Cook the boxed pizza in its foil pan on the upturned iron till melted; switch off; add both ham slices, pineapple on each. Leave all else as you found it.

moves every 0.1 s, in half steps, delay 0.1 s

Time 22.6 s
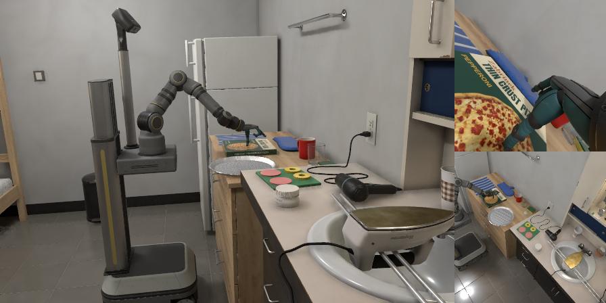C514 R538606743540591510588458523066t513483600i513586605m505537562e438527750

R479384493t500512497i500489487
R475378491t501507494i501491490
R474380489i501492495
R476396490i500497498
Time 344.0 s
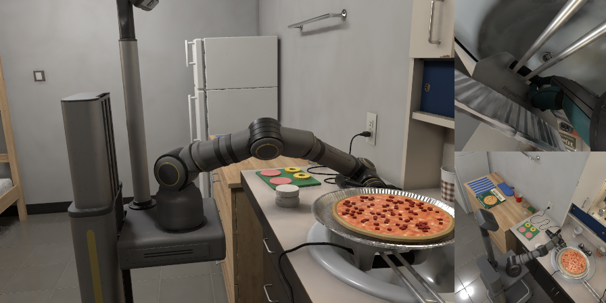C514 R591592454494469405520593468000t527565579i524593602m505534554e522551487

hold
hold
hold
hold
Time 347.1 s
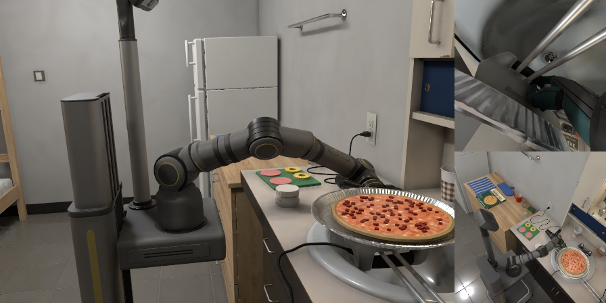C514 R590591454494468405519593467000t527565579i526592601m505534554e522550486

R494498511
R501496528506500501500
R510494553511498501500
R523486585520494501500
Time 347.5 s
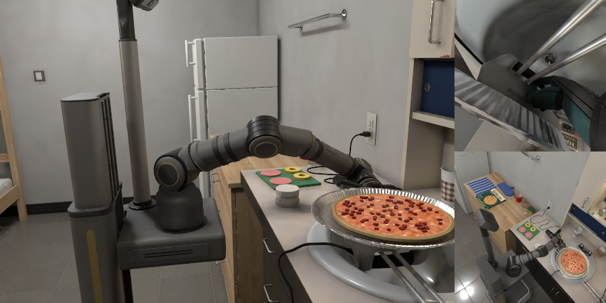C514 R589591455494468405519593468000t527565579i524592602m505534554e521549486

R530478609523488503500e506496540
R526460625526480502500e497480535
R514442632528472503500
R500420629527472501500
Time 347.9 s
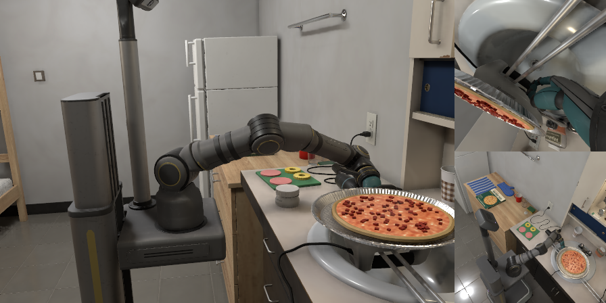C514 R593589469499478402519596479000t527565579i524592602m505534554e523548492

R487406622527474496500
R476404605529484484500
R466408586530494473500e457436500
R458414571532500465500e454438489
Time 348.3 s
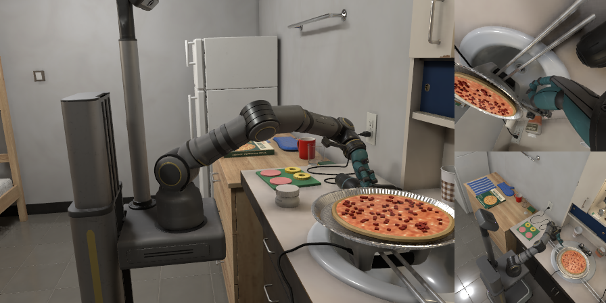C514 R592577488513493401523597496000t527565579i524592602m505534554e519539495

R455416560534504461500
R452418556535506460500
R453420554535506460500
R453422554533506459500
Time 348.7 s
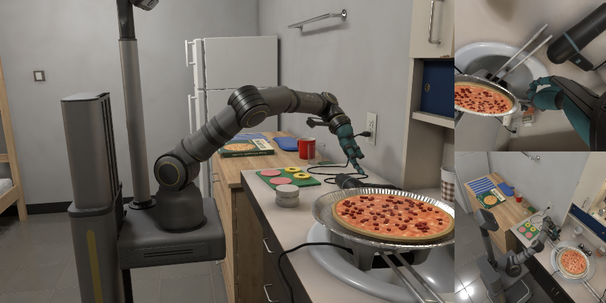C514 R586565499512508401541591512000t527565579i524592602m505534554e511530493

R454424553532506461500
R457432547530506464500e446460494
R464444538525504470500
R477462526517504480500
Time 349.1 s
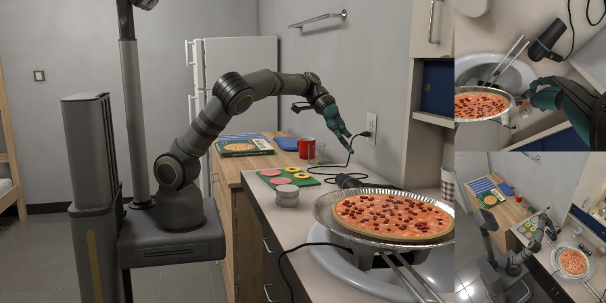C514 R579554507513522403559577525000t527565579i524592602m505534554e502521493

hold
hold
R500496500
hold
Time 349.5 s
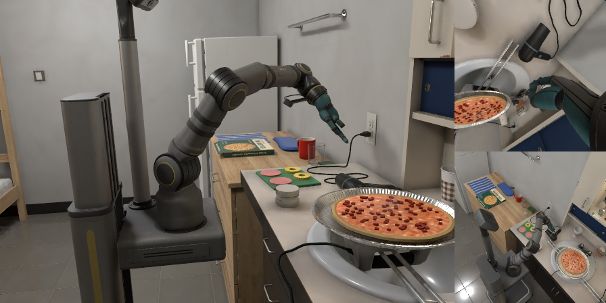C514 R576549510513528405566569530000t527565579i524592602m505534554e499519492

hold
B499499500
B493494499
B482486498
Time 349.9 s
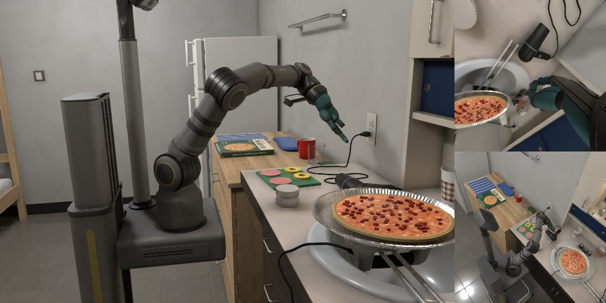C514 R576549510513528405566569530000t527565579i524592602m505534554e498519492

B470476497
B460467496
B455462496
B454462495
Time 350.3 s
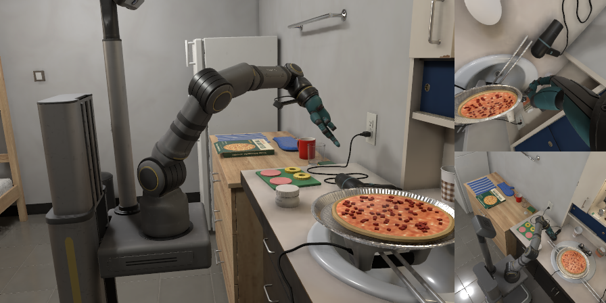C514 R564549497512528405566569529000t527565579i524592602m505534554e489519482

B458466496
B466473497
B478482498
hold
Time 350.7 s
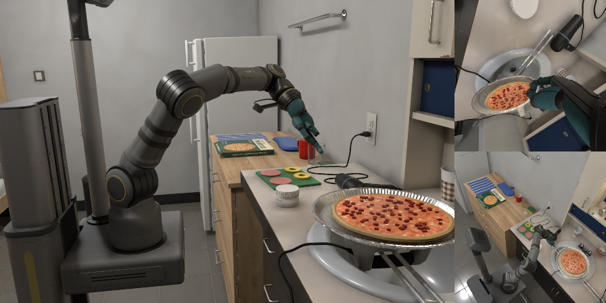C514 R549549481512528405566569529000t527565579i524592602m505534554e473519466

hold
hold
hold
hold
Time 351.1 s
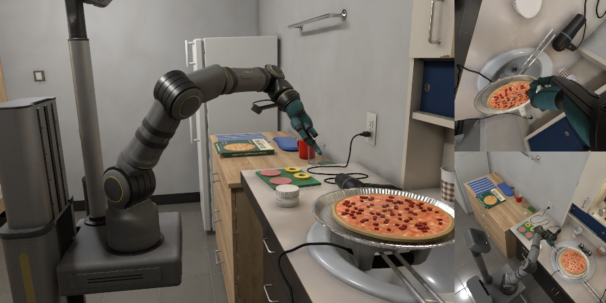C514 R549549480511528405566569528000t527565579i524592602m505534554e472519464

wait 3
Rt500493508i499500500m500499504
Rt497474522i497499501m500500521
Rt492449527i495498502m499525546
Rt489438518i495497502m499545546
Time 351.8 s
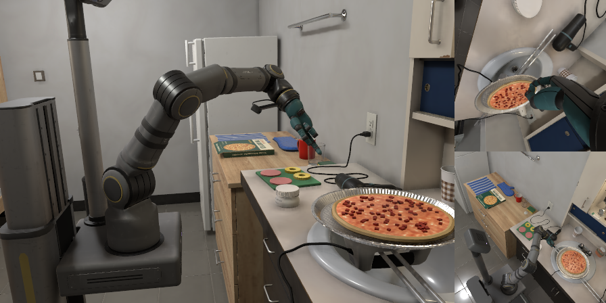C514 R549549480511528405566569528000t527559587i523592602m505532560e472519464

Rt488449505m499554529
Rt491466497
Rm500520500
Rt498492498
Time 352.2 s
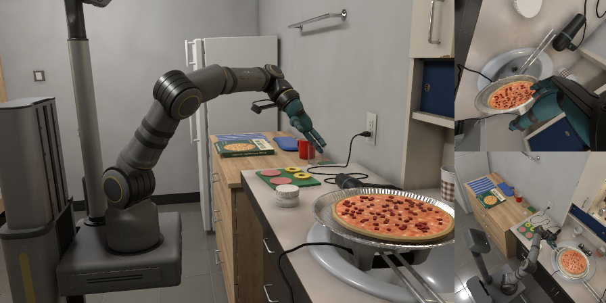C514 R549549480511528405566569528075t515498605i518589604m504582606e472519464

hold
R500500500
R503510511504496500500
R509530539514490503500e504500509
R515562583530480507500e509502521
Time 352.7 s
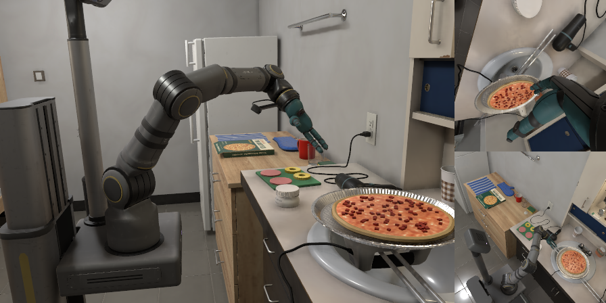C514 R549549480511528405566569529081t513490603i518589604m504590605e472519464

R516596635549470510500e513502536
R508622690569462512500e516504547
R491634735587462515500e515504558
R469632771603466516500e513504566
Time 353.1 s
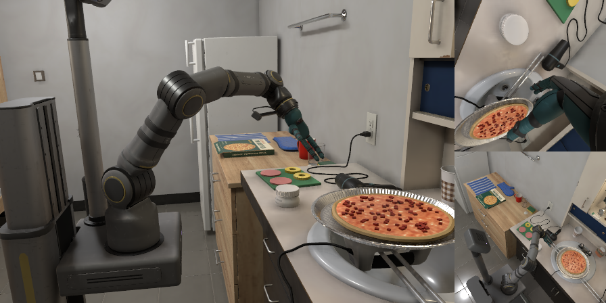C514 R552562497521547414559564550081t513490603i518589604m504590605e473520468

R448616790614476520500e508504570
R434588791619486520500e502504573
R428556776619498520500e496504571
R433524745612508519500e492504566
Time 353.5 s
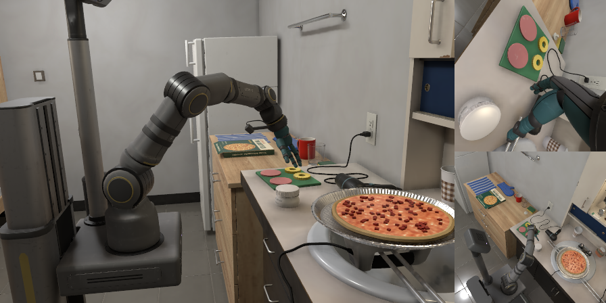C514 R546582540526585454544532584081t513490603i518589604m504590605e475520479

R445498706602514518500e490504558
R460484660586516514500e488502548
R474478613565516510500
R486482569542512506500
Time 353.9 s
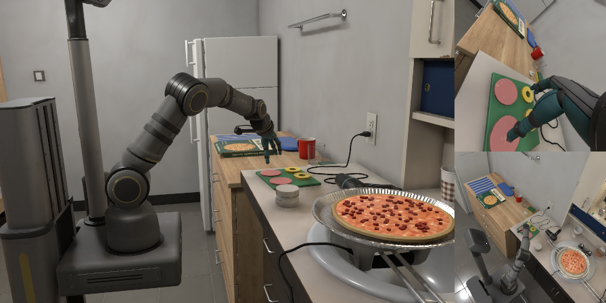C514 R536585576516599504547489588081t513490603i518589604m504590605e474521488

hold
R497494514
R500498504
R500500500503500499500
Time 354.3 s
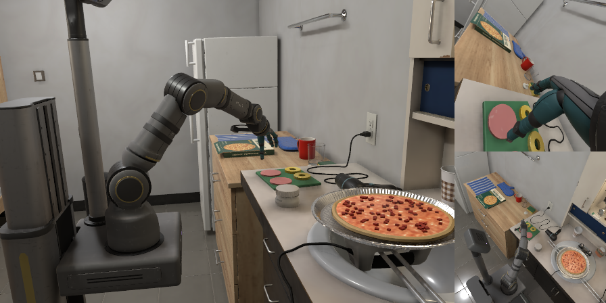C514 R535583585514597521552475582081t513490603i518589604m504590605e473521491

hold
hold
R501498498
hold
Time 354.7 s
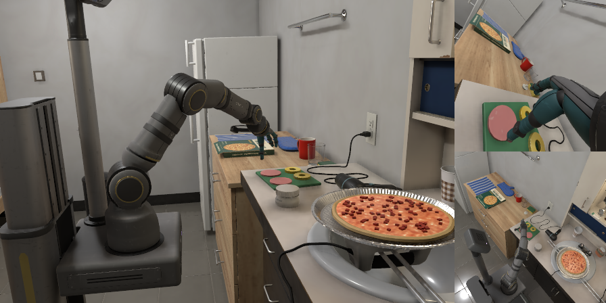C514 R535583585514597522552474581081t513490603i518589604m504590605e473521491

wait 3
R504512500493500505500
R508526502484500512500
R516546504475498518500
R518558505468498522500
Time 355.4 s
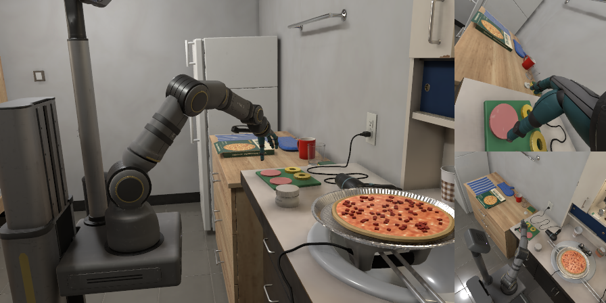C514 R535585585511598518553479582081t513490603i518589604m504590605e474522492

R516568504469498520500
R512570502475498516500
R508568502484500509500
R505562498
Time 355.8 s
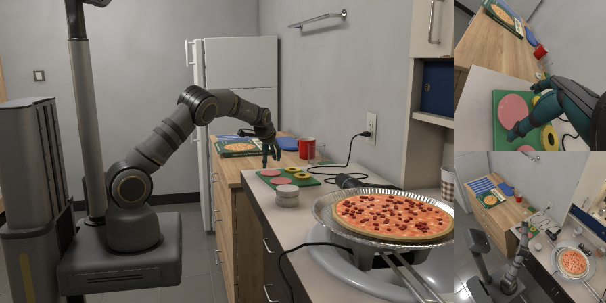C514 R537595586501600503553497585081t513490603i518589604m504590605e480530498

R501546498496500503500
hold
hold
R501502498
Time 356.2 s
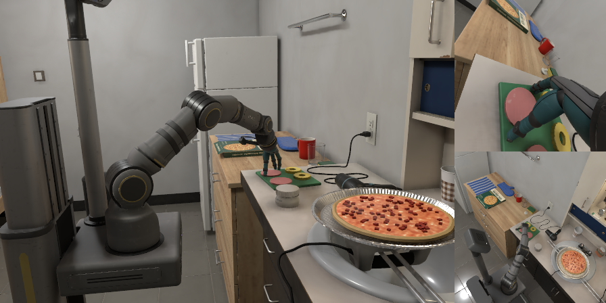C514 R537602586499600500553500585081t513490603i518589604m504590605e482533501

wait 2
Rt500502501i500497501m500497500
Rt500508501i500492501m500491500
Rt500504501i500495501m500499500
Rt500503501i500499500m500499500
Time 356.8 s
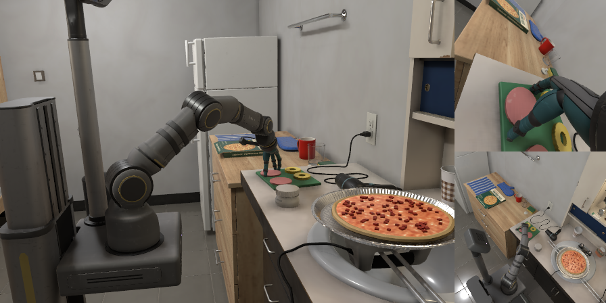C514 R537602586499600500553500585081t513491604i518585605m504587605e482534501

Rt500502501i500501500m500500501
Rm500498500
hold
hold
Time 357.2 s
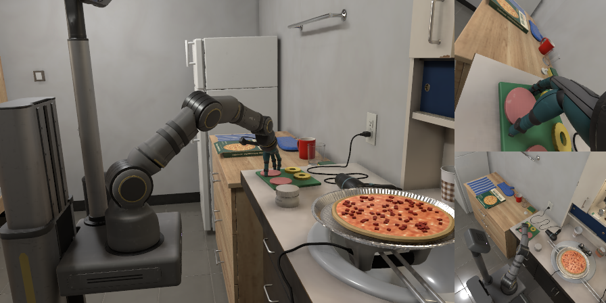C514 R537602586499600500553500585075t513496605i518583606m504584605e482534501

Rt500501500i500499500
hold
Rm500499500
hold
Rt500501500i500499500
Rm500499500
R498498499
R489498508m500499500
R479498518t500501500
R467498528i500499500m500499500
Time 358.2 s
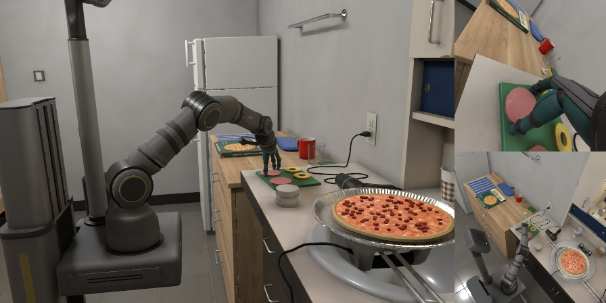C514 R537602586499600500553500585072t513497605i518582606m504583605e482533501

R463500532
R462500534t500501500
R464500529m500499500
R475498521i500499500
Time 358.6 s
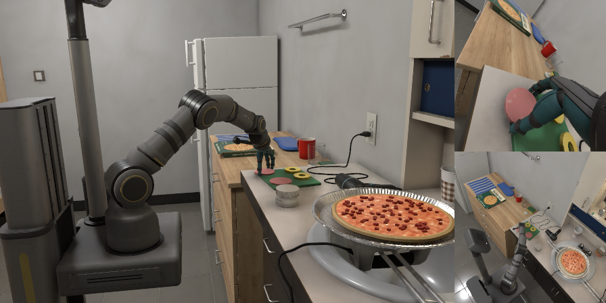C514 R531602591499600500553500585071t513498605i518581606m504582605e480533504

R484498512t500501500
Rt500499500i500501500m500501500
Rt500496499i500504500m500504500
Rt500494499i500506499m500506500
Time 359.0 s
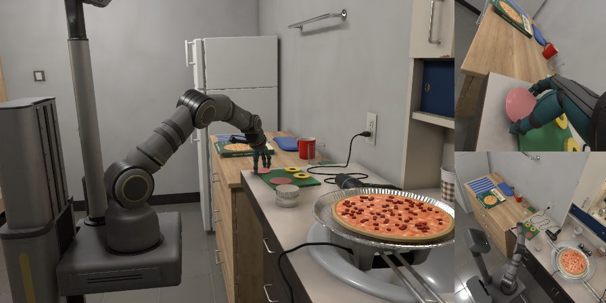C514 R529602594499600500553500585072t513497605i518582605m504582605e478533506

hold
hold
Ri500501500
Rt500499500
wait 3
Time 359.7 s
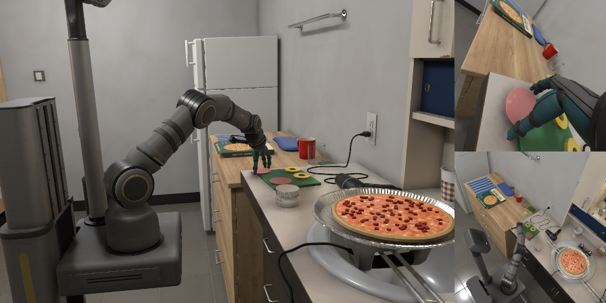C514 R529602594499600500553500585081t513491604i518587605m504587605e478533506

hold
R498500499
R496502500
R496510500
R496516498
R499516497
hold
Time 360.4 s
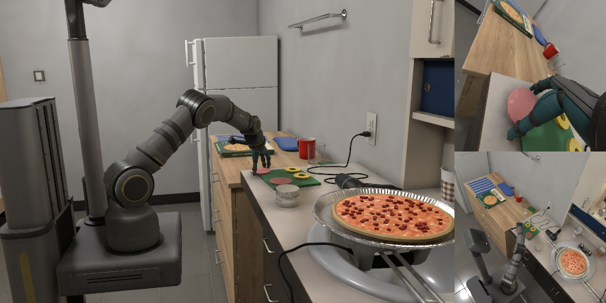C514 R528604594499600500553500585081t513491604i518587605m504587605e478533506

hold
Rt500503501i500496501m500497500
Rt500505501i500494501m500495500
Rm500495500
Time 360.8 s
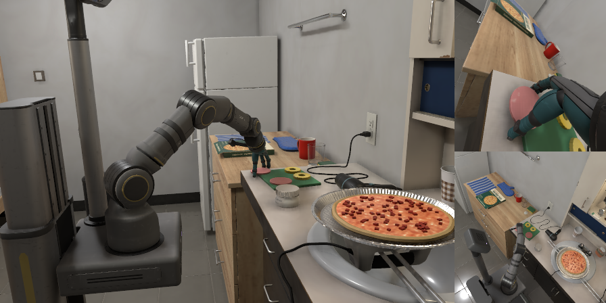C514 R528605594499600500553500585081t513492604i518585605m504586605e478533506

Ri500499500m500499500
Rt500505501i500497500m500498500
Rt500511502i500494501m500496501
R501496498t500514501i499491501m500494500
R501488498t500512501
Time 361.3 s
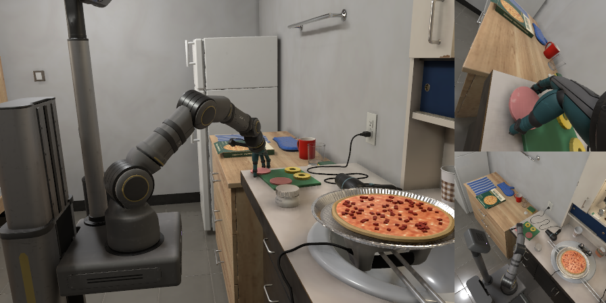C514 R528605594499600500553500585070t513499606i518580606m504583605e478533506

R501480498t500509500i500494500m500496500
R500480500t500507499i500495500m500497500
Ri500495500
R499492497t500506499i500495500m500497500
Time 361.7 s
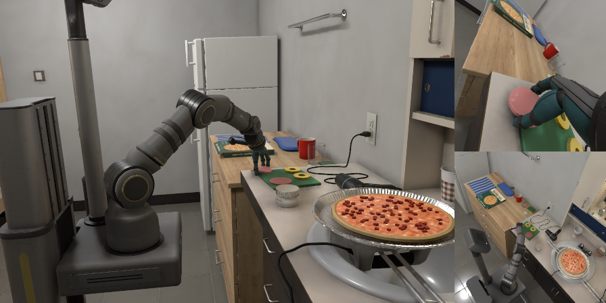C514 R528603594499600500553500585054t513509606i518574606m504577605e478533506

Rt500507499i500493499m500495500
Rt501508499i500491499m500492500
R501496498t500506499m500492500
Ri500494499m500492500
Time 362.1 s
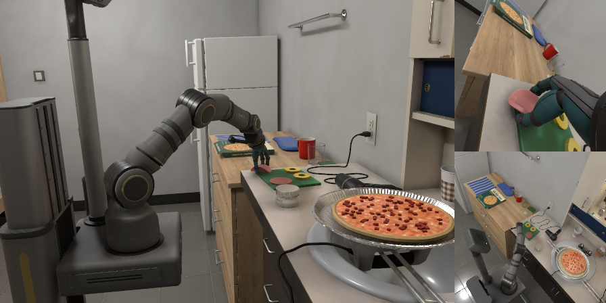C514 R528602594499600500553500585041t513516605i518567606m504572605e478532506

Ri500496499m500494499
Rm500495500
Rt500500499i500498500
Rt500499500
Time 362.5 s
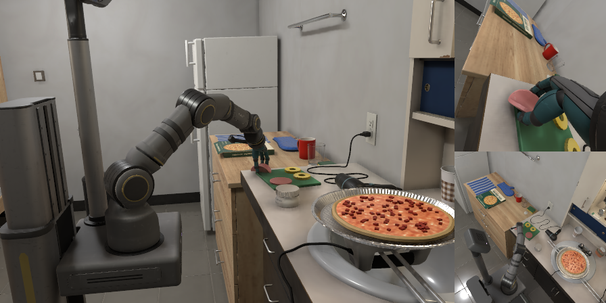C514 R528602594499600500553500585032t513519604i517562605m504564605e478532506

hold
R501496498
R501474498t500499500i500501500
R501450494501502498500t500498500i500502500m500502500
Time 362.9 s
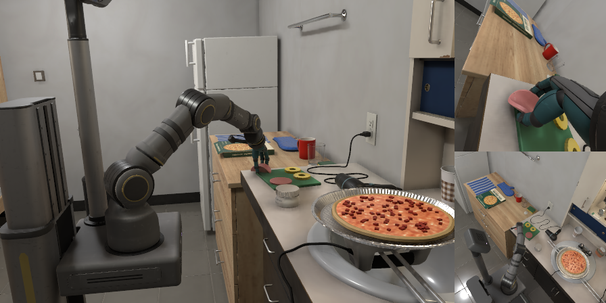C514 R528602594499600500553500585032t513517604i517562605m504563605e478532506

R507428474505506496500t500497500i500504500m500503500
R514418448506512492500t500497500
R526416417510518490500t500497500
R532420393514524487500t500499500
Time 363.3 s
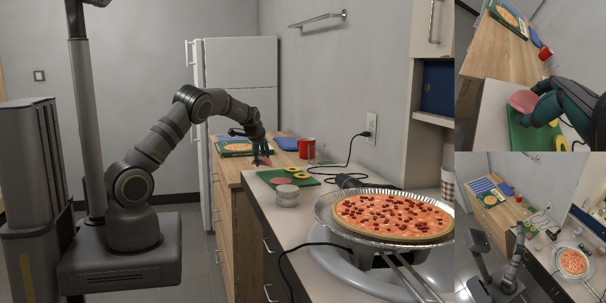C514 R529594591501600502555498584038t512514604i518565605m504565605e475528503

R538422377517528484500
R538426369518532483500
R539426367518532483500
R539428367518532483500
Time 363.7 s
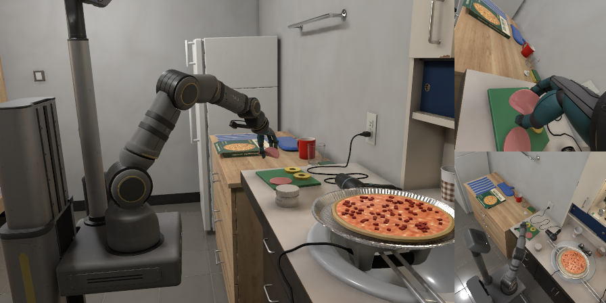C514 R534582575509599509565487575040t512513604i518566605m504566605e467517491

R540432365516532483500
R541438363515534485500
R543446360513534489500
R544456358509536491500
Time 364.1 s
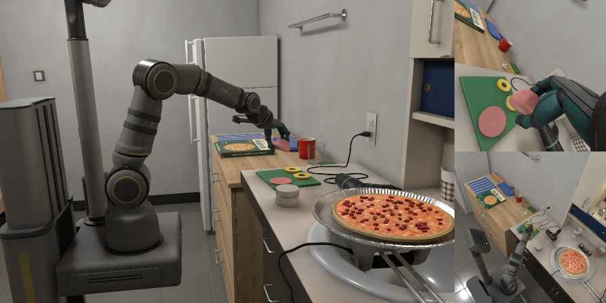C514 R541571555520597516575474561040t512513604i518566605m504566605e455511482

R546468354507536495500
R546478354504538500500
R547490353503538504500
R548496354502538505500
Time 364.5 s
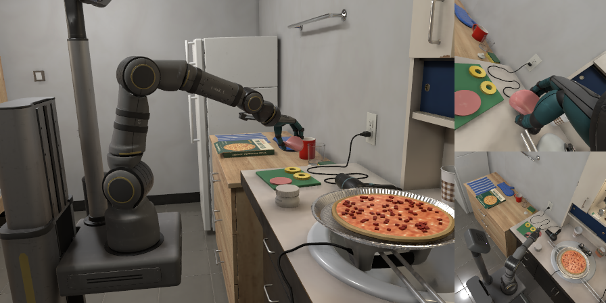C514 R548565534527595516584469545040t512513604i518566605m504566605e447508479

R549502352499538506500
R549504352498538508500
R549504352498538508500
R549504352498538508500
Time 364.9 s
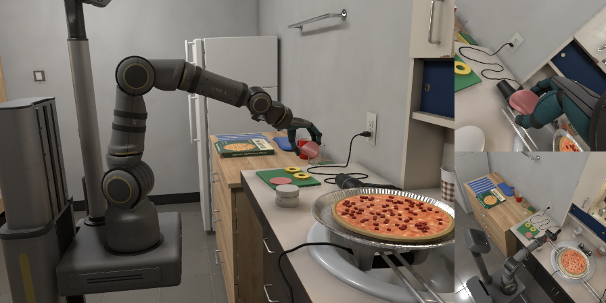C514 R555565512527596511592471527040t512513604i518566605m504566605e446508477

R549502352498538508500
R549504352500538509500
R549504352500540509500
R548506354500540509500
